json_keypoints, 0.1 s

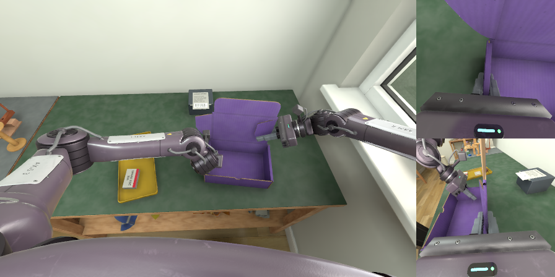R 548 -149 119, -1 88 -47, 100 1 -1, 9. L 488 42 23, 52 0 -85, -2 -100 -1, 9. Base. Head 6 54. Camera 126 6 673, 58 6 -81, 10 -100 0
{"right": {"points": [549.5, -255.0, 174.7, 533.7, -148.9, 118.8, 563.1, -148.8, 118.6]}, "left": {"points": [425.4, 41.7, 125.1, 487.9, 27.3, 22.6, 488.3, 56.6, 22.9]}, "base": [0.0, 0.0, 0.000], "head": [0.098, 0.948]}

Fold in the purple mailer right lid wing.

{"right": {"points": [545.2, -255.2, 174.8, 532.3, -149.0, 118.8, 559.1, -149.2, 118.7]}, "left": {"points": [423.6, 41.9, 119.0, 486.7, 28.4, 17.0, 487.3, 55.0, 17.3]}}
